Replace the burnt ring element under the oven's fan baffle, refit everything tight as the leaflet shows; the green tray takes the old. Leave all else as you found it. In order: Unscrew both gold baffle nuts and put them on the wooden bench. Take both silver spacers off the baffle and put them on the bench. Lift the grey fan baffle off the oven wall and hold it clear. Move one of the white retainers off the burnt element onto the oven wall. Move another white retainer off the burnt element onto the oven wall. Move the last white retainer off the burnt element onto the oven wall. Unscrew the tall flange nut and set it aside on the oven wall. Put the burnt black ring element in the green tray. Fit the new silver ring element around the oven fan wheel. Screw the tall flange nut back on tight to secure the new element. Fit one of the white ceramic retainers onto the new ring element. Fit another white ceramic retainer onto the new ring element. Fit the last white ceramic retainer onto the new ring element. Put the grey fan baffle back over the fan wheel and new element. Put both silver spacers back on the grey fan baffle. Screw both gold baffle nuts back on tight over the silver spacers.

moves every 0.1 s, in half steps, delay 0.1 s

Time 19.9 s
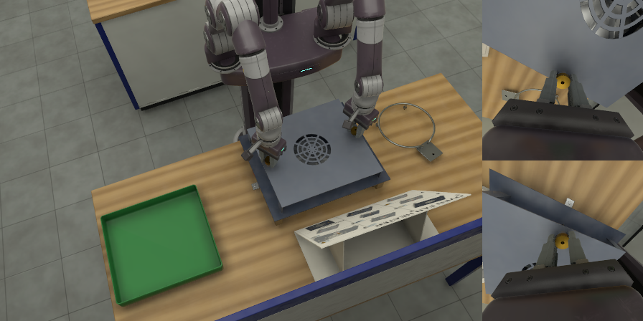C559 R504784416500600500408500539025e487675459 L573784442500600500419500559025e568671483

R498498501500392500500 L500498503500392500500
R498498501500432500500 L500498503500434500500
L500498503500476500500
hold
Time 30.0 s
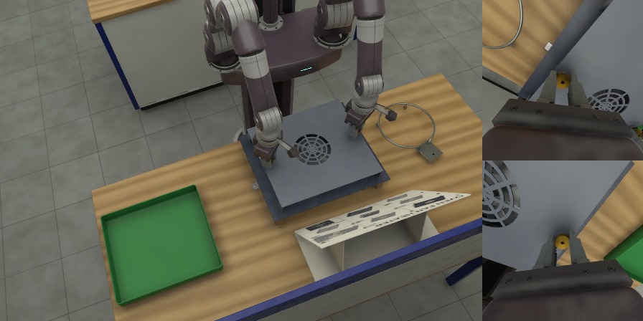C559 R504784416500600500464500407027e487675459 L573784442500600500444500417025e568672483

R500498503502386499500 L498498501500386500500
R500498503502384499500 L498498501500384500500
R500498503502382499500 L498498501500384500500
R500498503502384499500 L498498501500386500500
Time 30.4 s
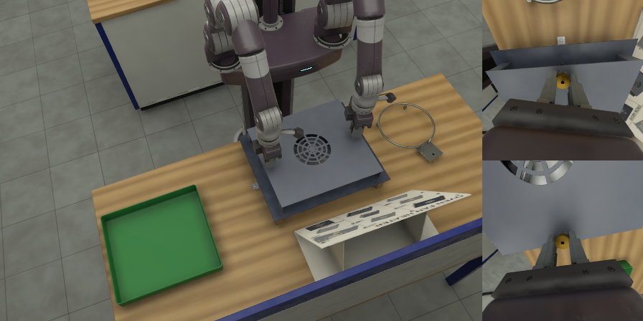C559 R504784416500600500549500413027e487675459 L573784442500600500528500404025e568672484

R500498503502384499500 L498498501500382500500
R500498503502384499500 L498498501500384500500
R500498503502384499500 L498498501500386500500
R500498503502384499500 L498498501500382500500
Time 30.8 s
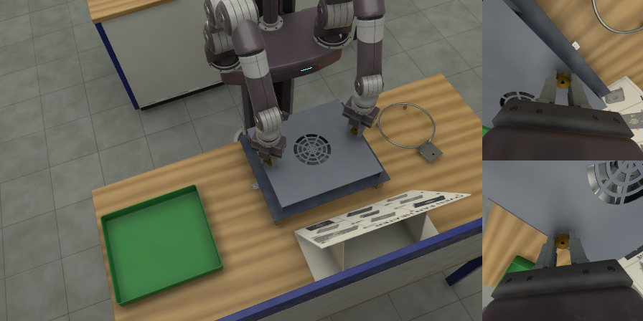C559 R504784416500600500596500473027e487675460 L573784442500600500587500452025e568671484

R500498503502384499500 L498498501502384499500
R500498503502384499500 L498498501502384499500
R500498503502386499500 L498498501500384500500
R500498503502384499500 L498498501500384500500
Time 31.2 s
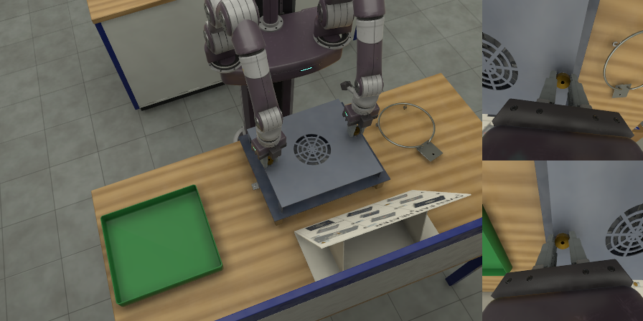C559 R504784416500600500575500566027e487675460 L573784442500600500588500548025e568672483

R500498503502384499500 L498498501500384500500
R500498503502384499500 L498498501500384500500
R500498503502382499500 L498498501500384500500
R500498503502382499500 L498498501502382499500
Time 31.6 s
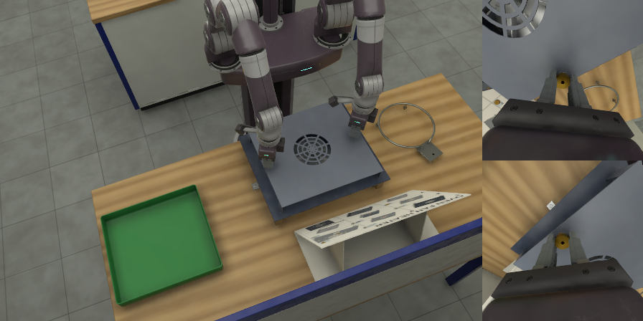C559 R504784416500600499495501600027e487675460 L573784442500600500518500598025e568672484

R500498503502384499500 L498498501502384499500
R500498503502384499500 L498498501500382500500
R500498503503384500500 L498498501500384500500
R500498503503382500500 L498498501500384500500
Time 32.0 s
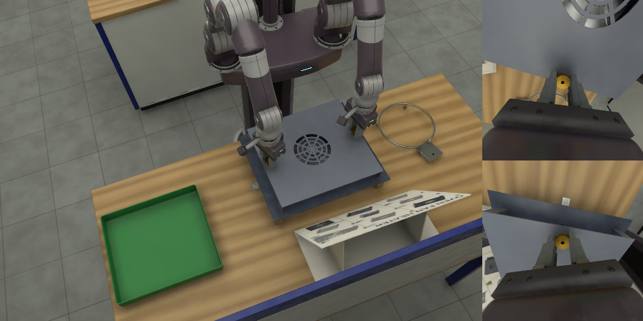C559 R504784416500600500419500558027e487675460 L573784442500600500434500575025e568671484

R500498503502384499500 L498498501500384500500
R500498503500392500500 L498498501500390500500
R500498503500434500500 L498498501500432500500
R500498503500478500500 L498498501500478500500
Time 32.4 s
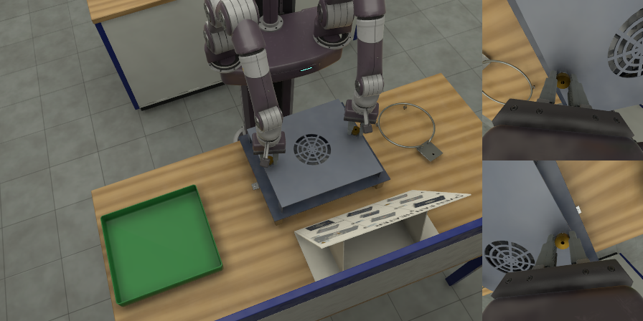C559 R504784416500600500401500490027e487675460 L573784442500600500401500512025e568671484

hold
hold
R500498503500550500510 L498498501500550500510
R498498501500600500508 L498498501500600500500
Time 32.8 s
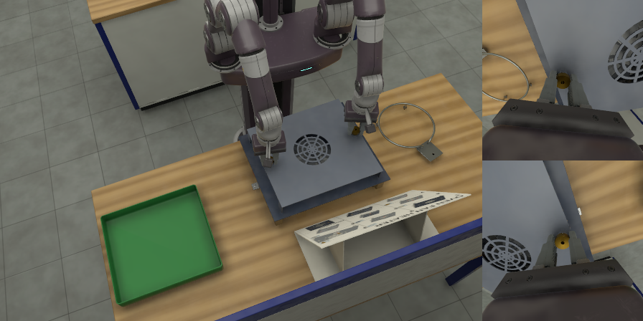C559 R504784416500600500400500503036e487675460 L573784442500600500403500525035e568671484

R500498500500616500500 L500498503500616500500
R500500500500618500500 L500500503500618500500
R500498503498618501500 L500500503500618500500
R500498503498618501500 L500498503500616500500
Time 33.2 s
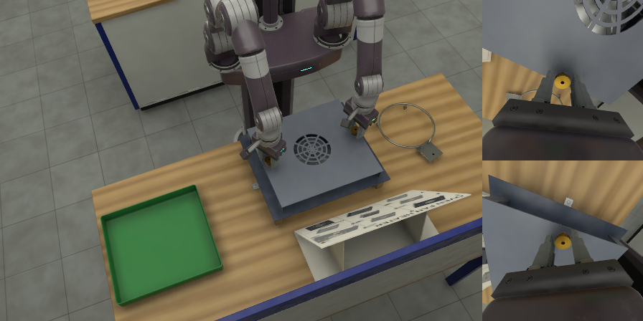C559 R504784416500600500440500580035e487675460 L573784442500600500460500591035e568671484

R500498503500616500500 L500498503500616500500
R498498501500616500500 L500498500500616500500
R498498501501616502500 L500498500501616502500
R498500501501616502500 L500498503501616502500
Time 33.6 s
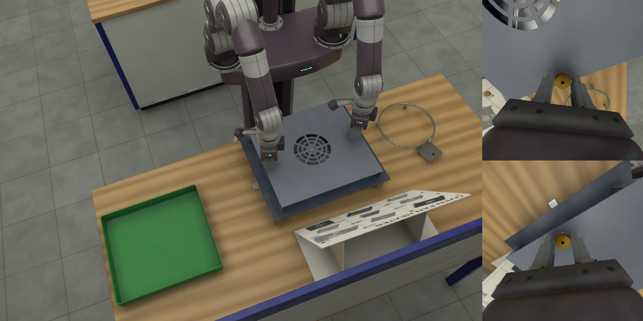C559 R504784416500600500514500599035e487675460 L573784442500600500535500593035e568671484

R500500503498614501500 L500500503500616500500
R500498503498616501500 L498498501500616500500
R500496503500616500500 L498498501500616500500
R498498501500616500500 L500498503500616500500
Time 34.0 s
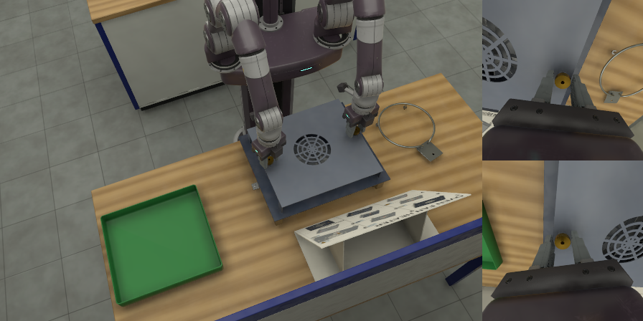C559 R504784416500600500591500542035e487675460 L573784442500600500598500521035e568671483

R500498500498616501500 L500498503500616500500
R501498502498618501500 L500498500500618500500
R500498503500616500500 L500500500500616500500
R500500503500618500500 L500500503500616500500
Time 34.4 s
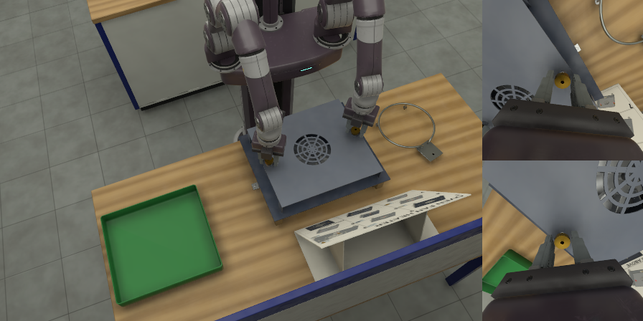C559 R504784416500600500590500456035e487675460 L573784442500600500578500437035e568672483

R498500501498618501500 L500498503498618501500
R498498501498616501500 L500498503498618501500
R500498503500614500500 L500498503500616500500
R500498503500616500500 L498498501500614500500
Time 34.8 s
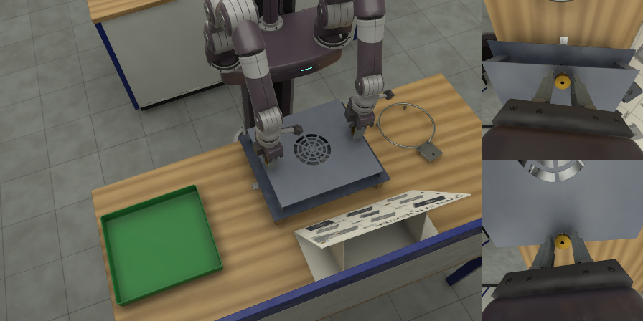C559 R504784416500600500532500405035e487675460 L573784442500600500509500400035e568671484

R498498501498616501500 L498498501500614500500
R498498501498608501500 L498498501500608500500
R500498503498568501500 L500498503500568500500
L500498503498522501500
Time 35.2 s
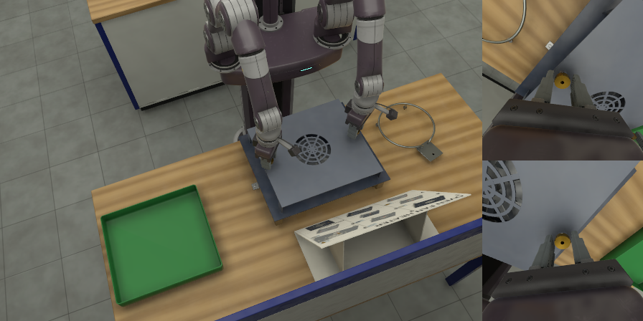C559 R504784416500600500450500413035e487675460 L573784442500600501432500426035e568672483

hold
hold
R500498500500450500465 L498498501499450498465
R500498500500400497500 L498498501500400497500
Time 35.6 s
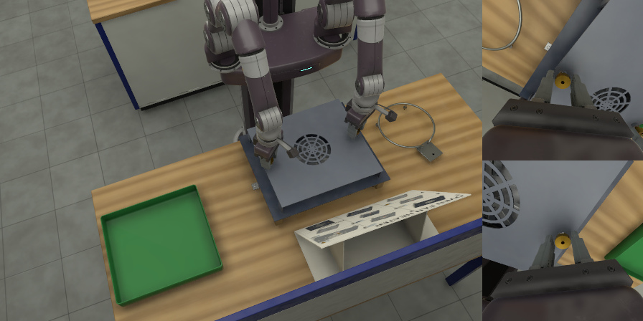C559 R504784416500600500463500407026e487675460 L573784442500600500443499418027e568671484

R500498503500384497500 L500498503500384500500
R498498501500386500500 L498498501500384500500
R498498501500384500500 L500498503500382500500
R498498501502382499500 L500498503500382500500
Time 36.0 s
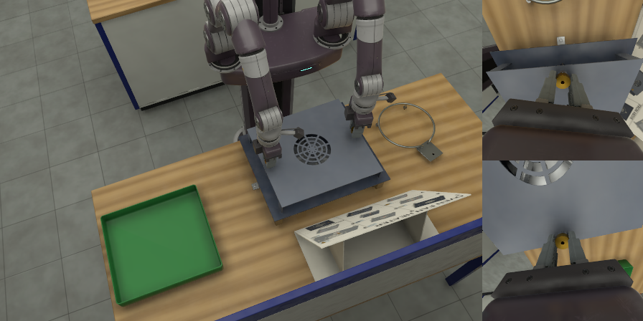C559 R504784416500600500549500413025e487675460 L573784442500600499528499404027e568671484

R498498501502382499500 L500498503500384500500
R498498501502382499500 L500498503500384500500
R498498501502386499500 L500498503500384500500
R498498501502386499500 L500498503500384500500
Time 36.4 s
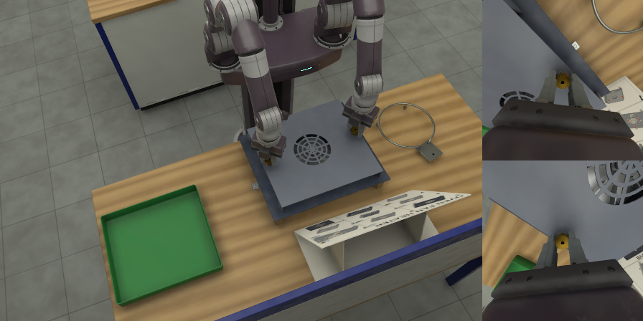C559 R504784416500600500599500484025e487675460 L573783442500600499593499462027e568671484

R500498500500384500500 L500498503500384500500
R500498500500382500500 L500498503500384500500
R500498500502384499500 L500498503500386500500
R500498500502386499500 L500498503500384500500
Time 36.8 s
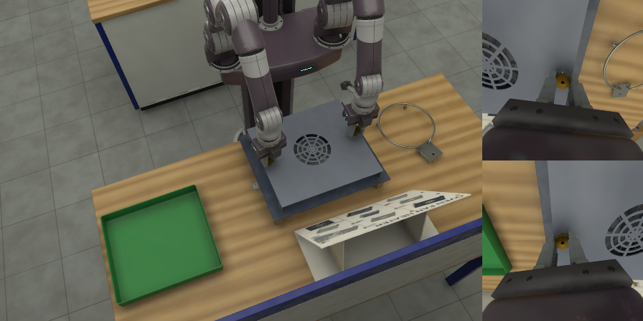C559 R504784416500600500575500567025e487675460 L573783442500600500588500548027e568671484

R500498500502384499500 L498498501500384500500
R500498500502382499500 L498498501500384500500
R501498502502384499500 L498498501500384500500
R501498502502384499500 L498498501500382500500
